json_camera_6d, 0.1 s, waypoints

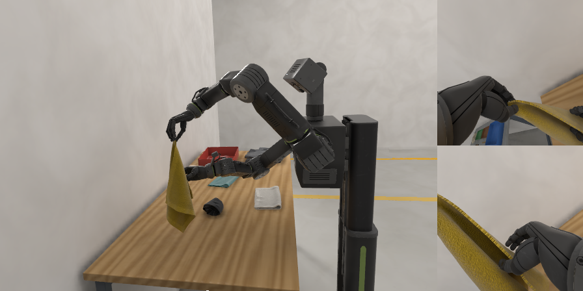R -157 129 1286, -67 34 -66, -73 -11 68, 27, tips 13 20 104, 17 58 106, 3 59 105, -10 59 102, -24 61 92. L -166 -25 1219, -14 99 -9, 97 15 20, 0, tips 15 -36 103, 17 -50 106, 3 -47 104, -10 -43 102, -23 -44 92. Base. Camera 676, -6 -97 -22
{"right": {"position": [-0.157, 0.129, 1.286], "rotation": [-0.153, -0.935, -0.321, -0.727, -0.113, 0.677], "gripper": 0.027, "thumb": [0.013, 0.020, 0.104], "index": [0.017, 0.058, 0.106], "middle": [0.003, 0.059, 0.105], "ring": [-0.010, 0.059, 0.102], "little": [-0.024, 0.061, 0.092]}, "left": {"position": [-0.166, -0.025, 1.219], "rotation": [-0.211, 0.060, 0.976, 0.968, 0.155, 0.199], "gripper": 0.000, "thumb": [0.015, -0.036, 0.103], "index": [0.017, -0.050, 0.106], "middle": [0.003, -0.047, 0.104], "ring": [-0.010, -0.043, 0.102], "little": [-0.023, -0.044, 0.092]}, "base": [0.000, 0.000, 0.000]}

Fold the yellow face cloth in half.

{"right": {"position": [-0.157, 0.129, 1.286], "rotation": [-0.153, -0.934, -0.321, -0.727, -0.113, 0.677], "gripper": 0.026, "thumb": [0.013, 0.018, 0.104], "index": [0.018, 0.058, 0.106], "middle": [0.003, 0.060, 0.105], "ring": [-0.010, 0.059, 0.102], "little": [-0.024, 0.060, 0.092]}, "left": {"position": [-0.166, -0.025, 1.219], "rotation": [-0.205, 0.062, 0.977, 0.969, 0.154, 0.193], "gripper": 0.000, "thumb": [0.014, -0.044, 0.099], "index": [0.017, -0.041, 0.102], "middle": [0.003, -0.045, 0.103], "ring": [-0.010, -0.043, 0.102], "little": [-0.023, -0.045, 0.092]}, "base": [0.000, 0.001, 0.000]}
